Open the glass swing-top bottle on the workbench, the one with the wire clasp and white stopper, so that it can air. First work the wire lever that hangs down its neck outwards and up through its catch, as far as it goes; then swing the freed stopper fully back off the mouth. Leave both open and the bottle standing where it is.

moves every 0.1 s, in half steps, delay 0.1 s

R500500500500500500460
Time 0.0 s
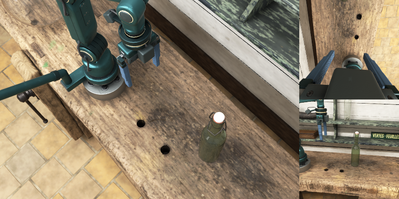C564 R480683358500600500423500437080

R503500497501500496460
R507502494505502493460
R515504484508504484460
R523506474514508475500
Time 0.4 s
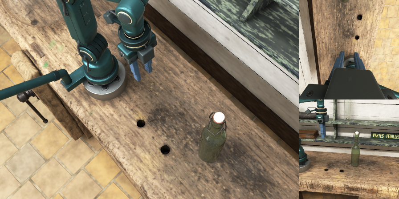C564 R481683357502600501423502437011

R531508465517510466500
R536510456518510460500
R540512451519510456500
R541514449518510453500
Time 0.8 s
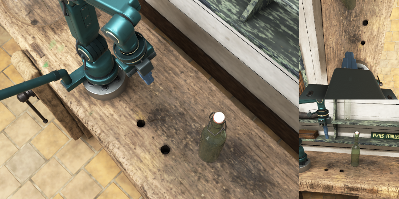C564 R485685352519598510422521441000

R542514447518512453500
R542514445518512453500
R542514445520512454500
R542514447520512454500
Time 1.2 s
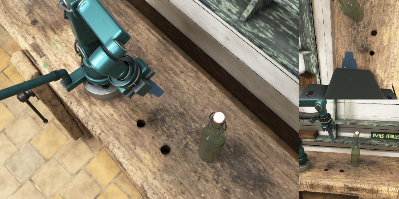C564 R492687345543589518427545449000

R542514447520512454500
R541512449519512456500
R541512449519512456500
R540512451519512456500
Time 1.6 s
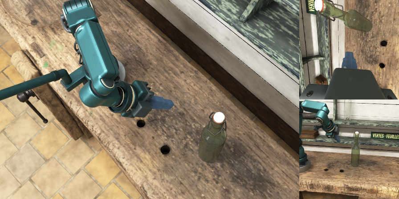C564 R499689336566571524439569461000

R540510451520514454500
R540510451520514454500
R538510450520514454500
R538510450520512454500
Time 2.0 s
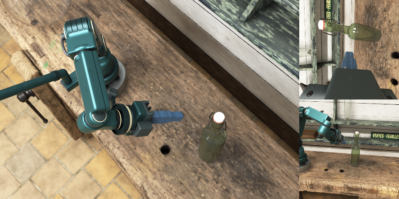C564 R505691330580554526453584471000

R538510450520512454500
R538510450520512454500
R535510453518512458500
R531512458516512463500
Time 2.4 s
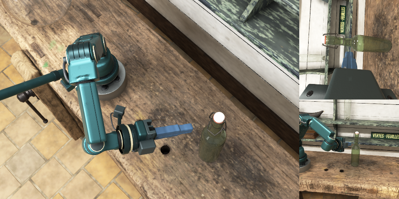C564 R510692322592530525474595483000

R525510469511510470500
R519508477509508478500
R512506485506506485500
hold
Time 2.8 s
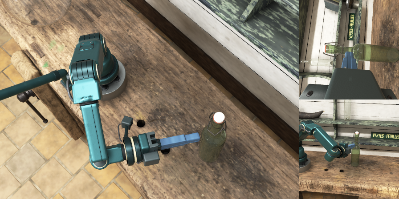C564 R514694317597513522489599490000

hold
hold
hold
R514500503507498494500
R527500508511498489500
